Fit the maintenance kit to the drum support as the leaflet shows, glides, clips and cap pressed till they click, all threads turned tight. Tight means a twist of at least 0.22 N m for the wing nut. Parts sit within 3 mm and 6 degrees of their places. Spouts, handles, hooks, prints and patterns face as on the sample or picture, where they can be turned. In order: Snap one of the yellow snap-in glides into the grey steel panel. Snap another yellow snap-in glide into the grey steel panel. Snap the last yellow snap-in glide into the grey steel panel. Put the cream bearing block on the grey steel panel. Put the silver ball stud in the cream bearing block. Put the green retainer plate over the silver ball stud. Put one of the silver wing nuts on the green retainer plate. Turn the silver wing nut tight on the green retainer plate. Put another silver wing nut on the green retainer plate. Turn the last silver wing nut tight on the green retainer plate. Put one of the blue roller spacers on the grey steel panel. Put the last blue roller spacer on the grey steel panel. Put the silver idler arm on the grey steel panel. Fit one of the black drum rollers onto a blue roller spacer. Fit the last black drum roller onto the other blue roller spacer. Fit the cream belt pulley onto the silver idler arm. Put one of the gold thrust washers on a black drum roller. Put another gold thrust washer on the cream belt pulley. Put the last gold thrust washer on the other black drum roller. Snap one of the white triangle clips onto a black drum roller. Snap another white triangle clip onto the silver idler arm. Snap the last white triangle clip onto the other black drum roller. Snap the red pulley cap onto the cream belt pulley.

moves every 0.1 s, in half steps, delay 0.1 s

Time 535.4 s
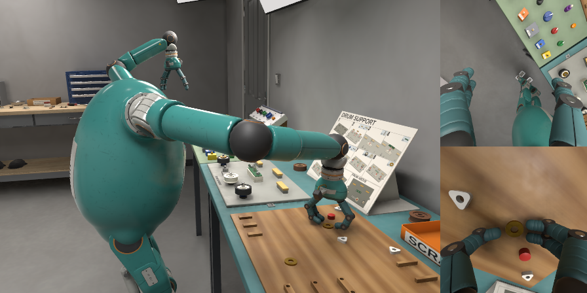C514 R574617477499600501428498569037t500473630i512526630m488526630e515543434 L442531689505600502586496450126t500575645i512426647m488426647e376508666

hold
hold
R500504500500500502500
hold
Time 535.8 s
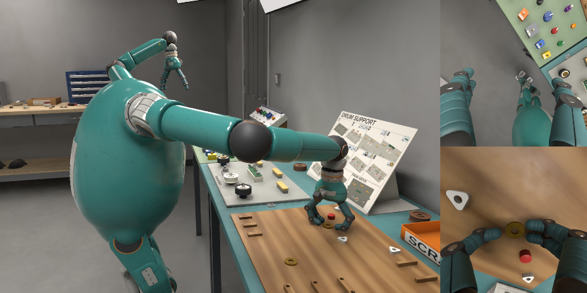C514 R574618477499600501428499569036t500473629i512526630m488526630e515543434 L442531689506600502586496450126t500575645i512426647m488426647e376508666

hold
Rt500504500i500496500m500496500
Ri500495500m500495500
R498506500
Rt500503501i500495501m500495501
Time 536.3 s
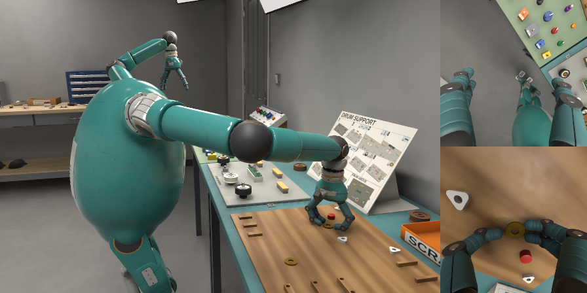C514 R574618477499600501428499569030t500476629i512523630m488523630e515544434 L442531689505600502586496450126t500575645i512426647m488426647e376508666

Ri500496501m500496501
R500506500t500502501i500496501m500495501
Rt500503500i500495500m500495500
Rt500503500i500495500m500495500
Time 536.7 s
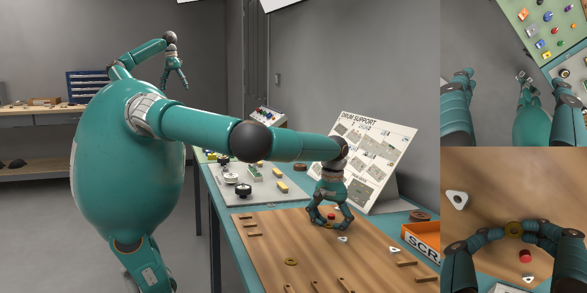C514 R574618477499600501428498569024t500478629i512518631m488518631e515544434 L441531690506600502586496450126t500575645i512426647m488426647e376508666

Rt500499500i500498500m500498500
Rt500502499i500498499m500498499
Rt500505498i500496498m500496498
Rt500508497i500495497m500495497
hold
Ri500493497m500493497
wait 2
R500488500
R500474500
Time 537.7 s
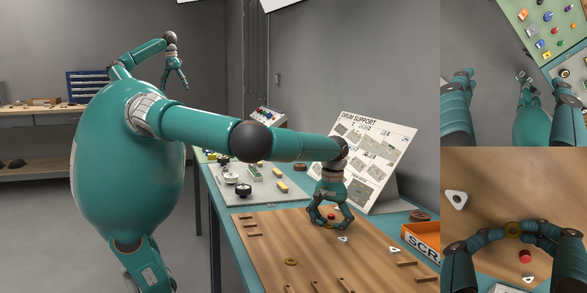C514 R574618477499600501427498569022t500479628i512517630m488517630e515544434 L441531689506600502586496450126t500575645i512426647m488426647e376508666

R500448500
R496426502
R489406515500496500500
R475404534500494500500
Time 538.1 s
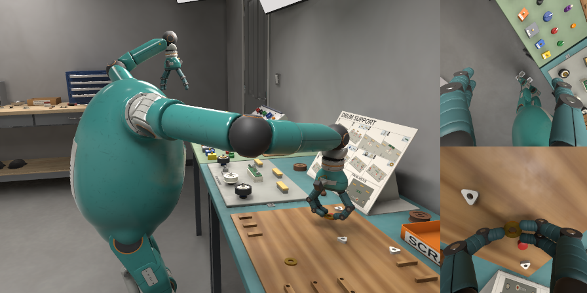C514 R574607477499600501428498569021t500478629i512516630m488516630e514539433 L442531689506600502586496450126t500575645i512426647m488426647e376508666

R453432562500492500500
R431470588500492502500
R422494601500492502500
R421498605500492502500
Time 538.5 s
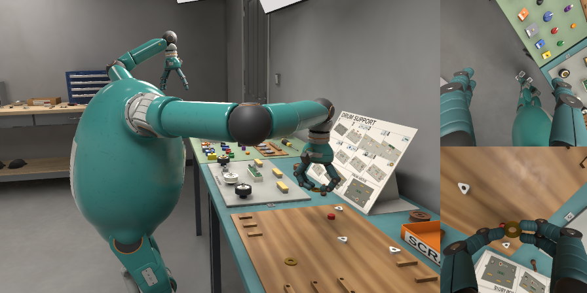C514 R565593490499600501424498565021t500478629i512516630m488516630e515534434 L442531689506600502586496450126t500575645i512426647m488426647e376508666

R423500605500492502500
R423502603500492502500
R423500603500492500500
R421500603500492500500e540516573
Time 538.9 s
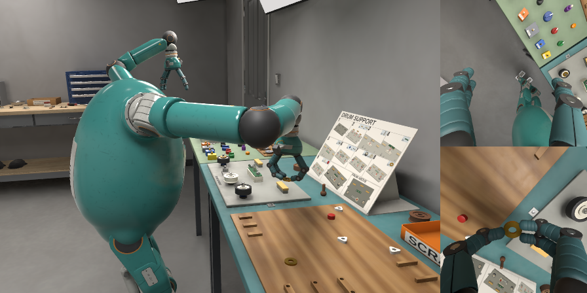C514 R548593512499600501420499560021t500478629i512516630m488516630e522538442 L442531689506600502586496450126t500575645i512426647m488426647e376508666

R421500605500492502500
R423500603500492502500
R423502603502494502500
R422500601502494502500
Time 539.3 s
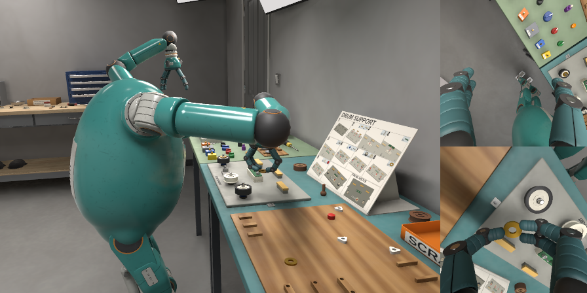C514 R531593535499600500417499555021t500478629i512516630m488516630e530542460 L442531689506600502586496450126t500575645i512426647m488426647e376508666

R423500603500492500500
R424504601500492500500
R435520586500492500500t500509496i500494498m500494498
R450538567
